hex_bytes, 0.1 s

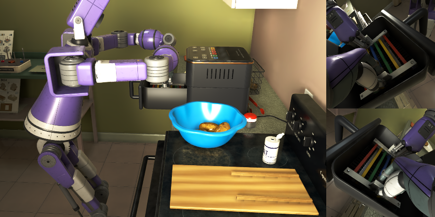R 11 572 1497, 3 98 -19, 5 19 98, 2, tips 14 37 125, 23 54 126, 6 54 125, -10 43 56. L 20 574 1665, 4 98 18, 7 -18 98, 2, tips 14 -38 124, 23 -54 125, 6 -54 125, -10 -43 55. Base. Camera 693, 0 41 91, 100 0 0

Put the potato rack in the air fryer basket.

7FD80A823800800800FFF8008008008008008008008008008008008007FF7F5826800800800FFF7EE8007FF800800800800800800800800800800800800
